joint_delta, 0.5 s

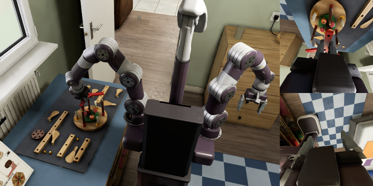R joints 52 0 6 128 1 47 -52, 228 -377 307, 0 0 -100, 0 -100 0, 94. L joints 89 10 21 112 34 42 61, 151 537 234, 38 -2 -93, 6 100 0, 19. Torso joints 666. Base. Camera -796 49 1166, 75 13 -65, 21 -98 5

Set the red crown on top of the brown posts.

L499511509498504485493482 B500500500
